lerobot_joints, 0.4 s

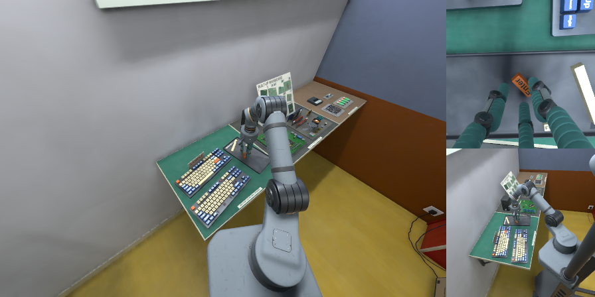R joints 25 -24 52 86 -13 49 -4, 634 -71 39, 0 0 -100, 16 99 0, 34. Torso joints 852. Base. Camera 18 159 789, 66 -9 -74, -13 -99 0
{"j1.pos": 24.7, "j2.pos": -23.9, "j3.pos": 52.2, "j4.pos": 85.5, "j5.pos": -12.9, "j6.pos": 49.3, "j7.pos": -4.4, "grip.pos": 27, "t1.pos": 852.0, "forward.pos": 0.0, "left.pos": 0.0, "turn_left.pos": 0.0}

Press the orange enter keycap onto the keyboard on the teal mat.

{"j1.pos": 24.6, "j2.pos": -24.0, "j3.pos": 53.1, "j4.pos": 85.5, "j5.pos": -12.7, "j6.pos": 47.9, "j7.pos": -3.6, "grip.pos": 27, "t1.pos": 852.0, "forward.pos": -0.1, "left.pos": 0.0, "turn_left.pos": 0.0}
